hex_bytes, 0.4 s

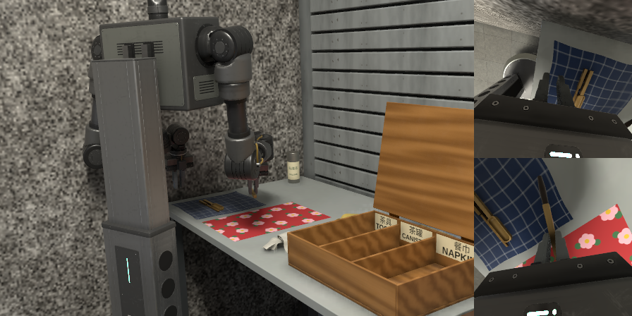R 31 567 2059, -3 96 27, 99 -1 14, 11. L -261 542 2112, -7 99 12, 87 0 48, 16. Base. Camera 639, -1 21 98, 100 6 0

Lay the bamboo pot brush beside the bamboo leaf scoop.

95C45988E8E57F34D9FF8800800800800800800DAE800800800
